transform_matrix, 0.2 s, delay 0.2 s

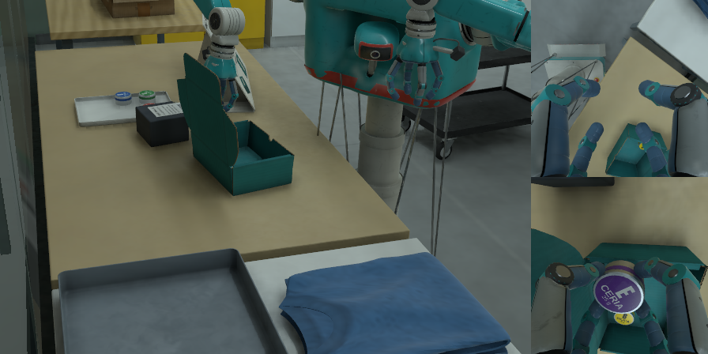R 391 -272 936, 16 -6 -99, -36 93 -11, 44, tips 0 -28 123, 28 0 123, 0 29 123, -29 0 123. L 355 260 1090, 2 1 -100, 71 70 2, 56, tips 0 35 123, 35 0 123, 0 -35 123, -35 0 123. Base. Camera 1691 944 1629, -70 -56 -45, -63 77 2
right matrix: -0.919 -0.361 0.157 0.391 -0.373 0.926 -0.056 -0.272 -0.125 -0.111 -0.986 0.936; gripper: 0.044; thumb: 0.000 -0.028 0.123; index: 0.028 0.000 0.123; middle: 0.000 0.029 0.123; ring: -0.029 0.000 0.123
left matrix: -0.704 0.710 0.015 0.355 0.710 0.704 0.007 0.260 -0.006 0.016 -1.000 1.090; gripper: 0.056; thumb: 0.000 0.035 0.123; index: 0.035 0.000 0.123; middle: 0.000 -0.035 0.123; ring: -0.035 0.000 0.123
base: 0.000 0.000 0.000

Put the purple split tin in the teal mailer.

right matrix: -0.915 -0.356 0.188 0.427 -0.374 0.925 -0.070 -0.181 -0.149 -0.135 -0.980 0.925; gripper: 0.030; thumb: 0.000 -0.014 0.118; index: 0.009 0.000 0.115; middle: 0.000 0.008 0.115; ring: -0.009 0.000 0.115
left matrix: -0.704 0.710 0.015 0.355 0.710 0.704 0.006 0.260 -0.007 0.015 -1.000 1.091; thumb: 0.000 0.035 0.124; ring: -0.034 0.000 0.123
